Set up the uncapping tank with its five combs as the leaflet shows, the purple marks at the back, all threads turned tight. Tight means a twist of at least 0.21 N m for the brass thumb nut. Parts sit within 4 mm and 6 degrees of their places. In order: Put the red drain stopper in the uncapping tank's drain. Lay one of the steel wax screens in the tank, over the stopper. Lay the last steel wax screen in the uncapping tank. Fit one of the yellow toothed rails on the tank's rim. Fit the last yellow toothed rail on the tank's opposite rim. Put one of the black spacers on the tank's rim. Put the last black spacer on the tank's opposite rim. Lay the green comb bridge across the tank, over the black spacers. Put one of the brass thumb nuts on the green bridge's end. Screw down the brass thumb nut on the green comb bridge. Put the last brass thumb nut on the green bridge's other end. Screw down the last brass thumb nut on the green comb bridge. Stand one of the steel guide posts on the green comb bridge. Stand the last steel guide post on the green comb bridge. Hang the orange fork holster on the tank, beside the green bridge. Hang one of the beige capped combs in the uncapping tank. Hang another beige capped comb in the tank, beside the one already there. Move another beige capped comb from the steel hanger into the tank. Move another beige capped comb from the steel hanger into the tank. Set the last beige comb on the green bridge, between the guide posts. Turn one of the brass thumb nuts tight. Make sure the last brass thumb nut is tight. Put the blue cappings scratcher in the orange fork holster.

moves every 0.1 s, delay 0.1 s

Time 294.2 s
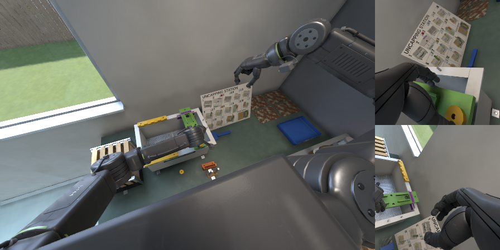C557 R555580350500600500418500558028t512519604i520559605m505559605r492534556l482533550e622550282 L519652328500600499465500406079t516512603i520419605m505419605r492466555l482467549e442604274 E481557

L509499511t496485502
L512499508t497481503
L514500503t502479503
L513502498t508478503
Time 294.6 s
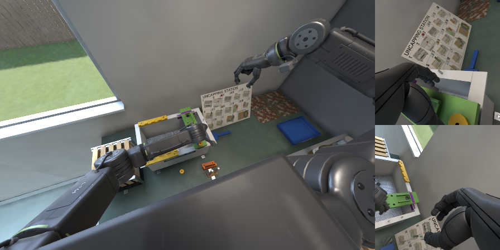C557 R556580350500600500418500558028t512519604i520559605m505559605r492534556l482533550e623550283 L523651331500600499464499407078t504510602i520419605m505419605r492466555l482467549e447602276 E481557

L509502492t511478503
L505502489t516477503
L502502489t521478503
L499502488t524480502
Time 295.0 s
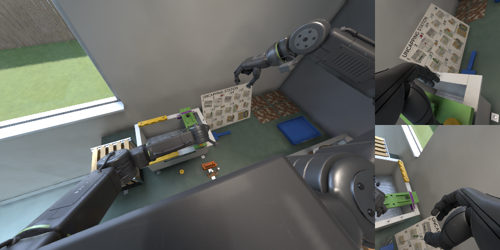C557 R556580350500600500418500558028t512519604i520559605m505559605r492534556l482533550e623550283 L524651328499600499464499407071t498503602i520419605m505419605r492466555l482467549e447603275 E481557

L494503487t526483501
L491503485501499499500t521493502i500502500m500503500l500501501
L493504487t514503502i500508500m500509500
L496504489t510509502i500511500m500512500
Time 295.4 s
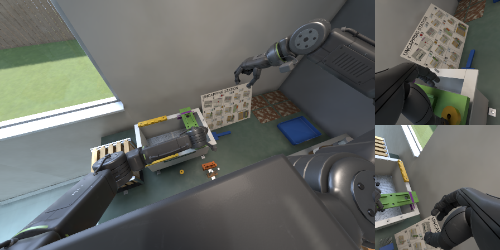C558 R556580350500600500418500558028t512519604i520559605m505559605r492534556l482533550e622550281 L520650323499600499464499407056t505490603i520421605m505421605r492466555l482467550e442604272 E481557

L499505491t508512501i500511500m500512500
L498506491t507512501i500511500m500510500
L497505492t507495500i500499500m500499500l501500499
L497501494t503483499i500498500m500498500r500500498l501499498
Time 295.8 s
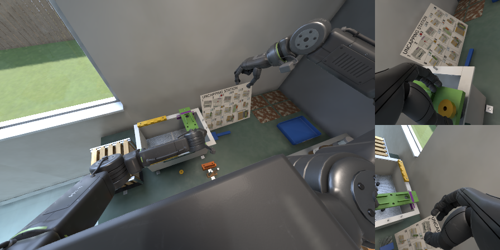C558 R555580350500600500418500558028t512519604i520559605m505559605r492534556l482533550e621550282 L519652321499600499464499407051t512499605i520435606m505435605r492467555l482468550e440606271 E481557

L497499494t501482499m500498500l501500498
L497500493t500504500i500505500m500505500r500500501l500500501
L497500494
L498500494i500505500
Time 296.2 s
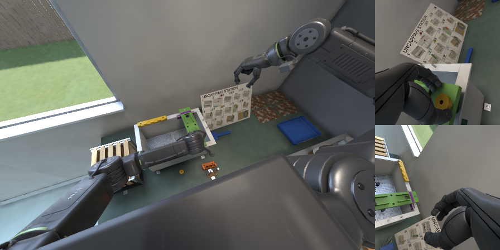C558 R555580350500600500418500558028t512519604i520559605m505559605r492534556l482533550e622550282 L519652319500600500465500406040t513487605i520434606m505435605r492467555l482467549e439606270 E481557

Lt500492499i500500499m500500499r500499500
Lt501484498i500502499m500502499r500500498l500500498
Lt500497500i500501500m500501500r500500499l501500500
Lt500501500m500500501l501500500
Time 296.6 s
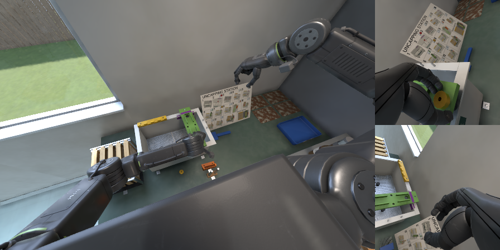C558 R555580350500600500418500558028t512519604i520559605m505559605r492534556l482533550e621550282 L518652318500600500465500406031t513481604i520437605m505438604r492466555l482467549e438607269 E481557

Lt499503501r500500501l500500501
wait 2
Lt500497500i500503500m500503500
Lt500494500i500505500m500505500
Lt500494500i500505500m500505500
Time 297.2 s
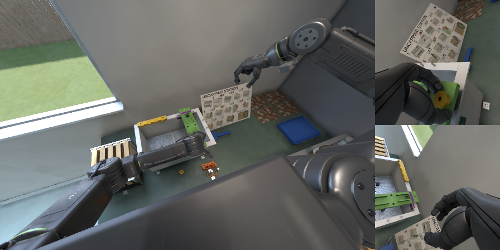C558 R555580350500600500418500558028t512519604i520559605m505559605r492534556l482533550e621550282 L518652318500600500465500406031t513483605i520439605m505439605r492466555l482467550e438607269 E481557

Lt500495500i500505500m500505500
Lt500495500i500505500m500505500
Lt500500499i500505500m500501500
Lt501493498i500503499m500503498
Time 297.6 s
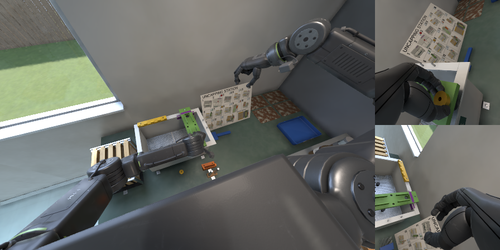C558 R555580350500600500418500558028t512519604i520559605m505559605r492534556l482533550e621550282 L518652318500600500465500406022t513479605i520445606m506443605r492466555l482467550e438607269 E481557

Lt502480493i499508497m499509496r500500498l500500498
Lt503469488i498514495m499515494l501500498
Lt504467485i497515494m499516493r500500497
L499499499500501500500i497515494l501499498
L499499499500506500500m500517492r500500498e495494506
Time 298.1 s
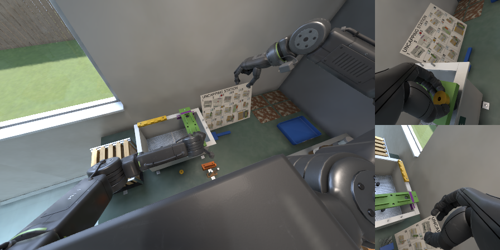C558 R555580350500600500418500558028t512519604i520559605m505559605r492534556l482533550e621550282 L518652318500600500464500407018t513476604i519446605m505444605r492466553l483467548e438607269 E481557

L498499499500512500500m500517493r500500498l500500498
L498499499500517500500r500500498l500500498
L499499499500519500500
L499499499500519500500t501469486i498516494m499516493r500500498l500500498
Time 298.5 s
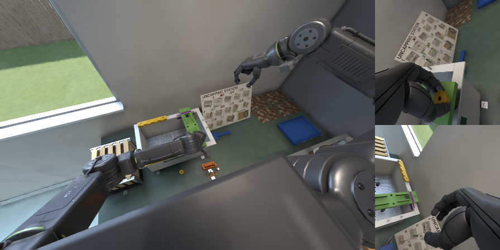C558 R555580350500600500418500558028t512519604i520559605m505559605r492534556l482533550e622550282 L518652318500600500448500414018t516476604i519445605m506445605r492466550l482467545e435603272 E481557

L500499499500519499500
L500499498500519499500t498469485r500499498l500499498
L500499498500519499500
L500499498500519500500t496469485
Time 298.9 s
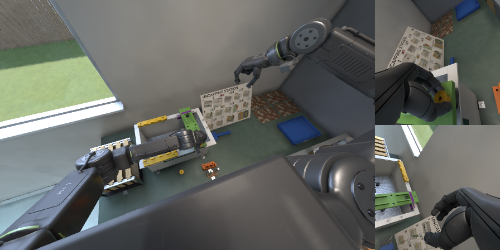C558 R555580350500600500418500558028t512519604i520559605m505559605r492534556l482533550e622550281 L518652318500600500430500429017t518476604i519445605m505446605r492466548l482466543e432599274 E481557

L500498498500518500500
L500499498500514500500t495469485r500499499l500499500
L500499498500510500500
L500498498500508500500e499490507
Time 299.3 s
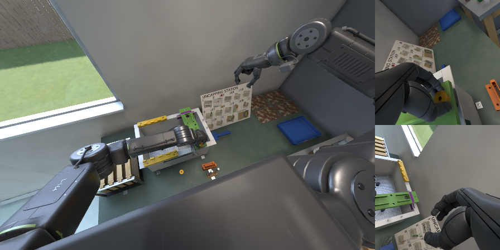C558 R555580350500600500418500558028t512519604i520559605m505559605r492534556l482533550e622550281 L518652318500600500418500442017t518476604i519445605m505446605r492465547l482465543e430595277 E481557

L500499498500507500500t494469485r499499499
L500499498500507500500
L500499499500507500500
L500499498500507500500t492469485i499516494m499514493
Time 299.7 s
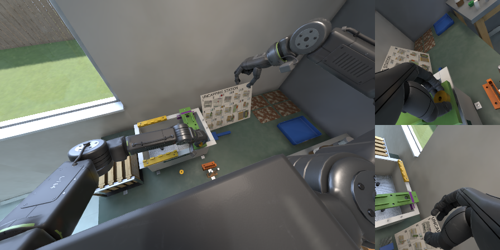C558 R555580350500600500418500558028t512519604i520559605m505559605r492534556l482533550e622550281 L518652318500600500414500449017t517476604i519445605m505446605r491464547l482465543e430593279 E481557

L500499498500507500500
L500499498500507500500
L500499499500507500500
L500499499500507500500
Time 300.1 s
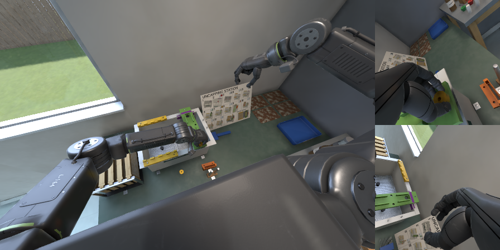C558 R555580350500600500418500558028t512519604i520559605m505559605r492534556l482533550e622550282 L518652318500600500410499456017t516476604i520446605m503446605r491464547l482465543e430591280 E481557

L500499499500507500500t492469485i498515495
L500499499501507499500
L500499499501507499500
L500498500500507500500t490469485
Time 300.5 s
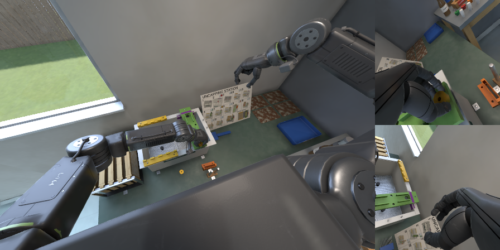C558 R555580350500600500418500558028t512519604i520559605m505559605r492534556l482533550e622550282 L518652318500600500407500463017t516476604i520446605m503446604r491464547l482465543e430590281 E481557

L500498500500507500500
L500499500500507500500
L500499500500507500500
L499499499500498500500
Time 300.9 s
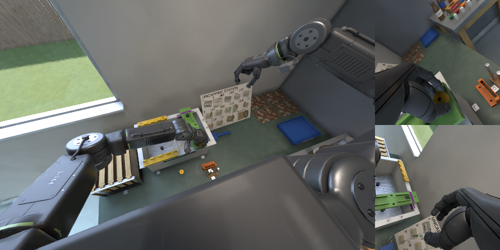C558 R555580350500600500418500558028t512519604i520559605m505559605r492534556l482533550e622550282 L518652318500600500404500471017t515476604i520446605m503446605r491464547l482465543e431589282 E481557

hold
hold
hold
hold
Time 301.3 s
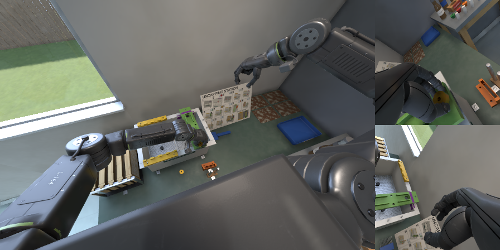C558 R555580350500600500418500558028t512519604i520559605m505559605r492534556l482533550e622550282 L518652318500600500406500467017t515476604i520446605m503445605r491464547l482465543e430589282 E481557

Lt496481493i499509497m501509496
Lt499497499i500502499m500502499
Lt500501500i500499500m500499500
Lt499501500i500499500m500499500
L500499499500501500500t498501500i500498500m500498500
Lt498502500i500498500m500497500
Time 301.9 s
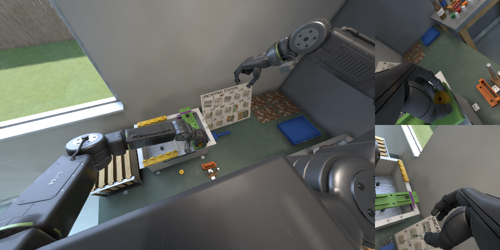C558 R555580350500600500418500558028t512519604i520559605m505559605r492534556l482533550e622550282 L518652318500600500406500467022t516478604i521444605m503444605r491464547l482465543e430589282 E481557

Lt497507500i500493500m500493500r500501502l500501502
Lt497508499i499494500m501494500r500501503
L499500498t498505500r501503504l501502504
Lt499501500m502499500r500501505l500500503
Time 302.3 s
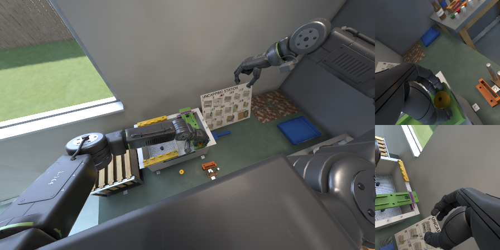C558 R555580350500600500418500558028t512519604i520559605m505559605r492534556l482533550e622550281 L518652318500600500405500468035t513486604i520438605m504437605r491466550l482466545e430589282 E481557

L499496498l500500503
L499488498r500499503l500500502
L494482497500499500500r500500502
L479482495500496500500r500500502
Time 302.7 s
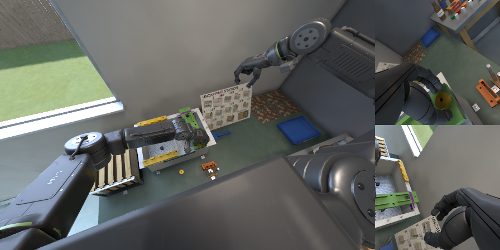C558 R555580350500600500418500558028t512519604i520559605m505559605r492534556l482533550e622550282 L518649318500600500405500467035t513485604i520437605m505437605r492466554l482466549e429588282 E481557

L462487491500492500500l500500501
L449492488500489500500
L441496486500488500500
L439498486500488500500
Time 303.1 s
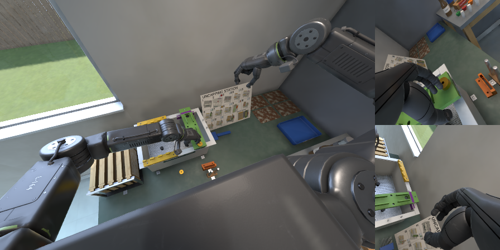C558 R555580350500600500418500558028t512519604i520559605m505559605r492534556l482533550e622550281 L502645314500600500410500456035t513485604i520437605m505437605r491466555l481466549e414587275 E481557

L438498485500487500500l501501500
L439498486500487500500e455491463
L439498486500487501500e457488461
L439499486499488501500l500500501e461486460
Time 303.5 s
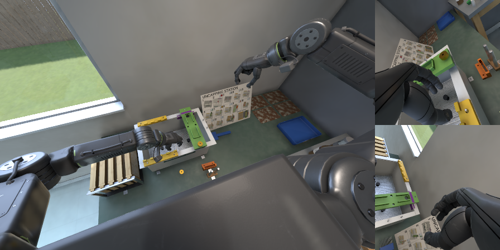C558 R556580350500600500418500558028t512519604i520559605m505559605r492534556l482533550e622550282 L480645310500600501418501443035t513485604i520437605m505437605r491466555l482467550e397584261 E481557

L438499486499487500500e464485457
L438498486500487500500
L438498486500487500500
L439498486500488501500
